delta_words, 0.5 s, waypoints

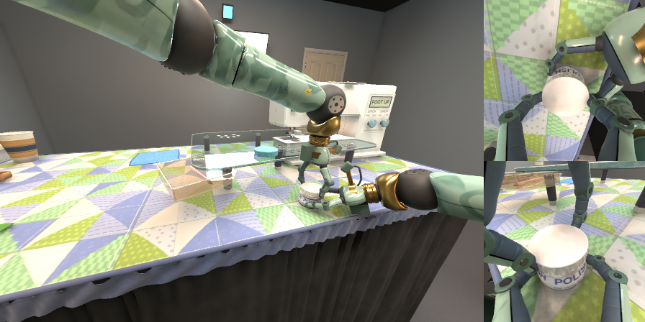R 156 198 315, -82 37 43, 47 0 88, 40, tips 0 -29 96, 0 22 95. L 152 172 312, 0 100 0, 36 0 -93, 40, tips 0 26 95, 0 -24 95. Camera 211, 0 33 94, 100 0 0

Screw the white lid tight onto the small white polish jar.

R down 1 near 1 ccw 1 open 16t500488500i500512501 L down 1 ccw 4 open 16t500512500i500488501
